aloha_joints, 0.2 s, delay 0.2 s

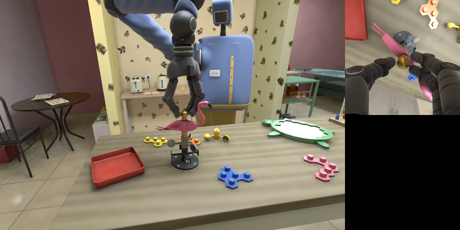R joints 127 33 -118 101 -78 28 27, 774 -204 206, 1 0 -100, -59 81 -1, 28, tips 0 -26 177, 15 25 178, -15 25 178. Torso joints 787. Camera 1355 -154 403, -93 -14 -34, -14 99 -4
[2.225, 0.578, -2.067, 1.761, -1.363, 0.489, 0.466, 0.18, 0.000, -0.026, 0.177, 0.015, 0.025, 0.178, -0.015, 0.025, 0.178, 0.787]

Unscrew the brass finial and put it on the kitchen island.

[2.205, 0.591, -2.032, 1.764, -1.391, 0.477, 1.251, 0.18, 0.000, -0.026, 0.177, 0.015, 0.025, 0.179, -0.015, 0.025, 0.178, 0.787]
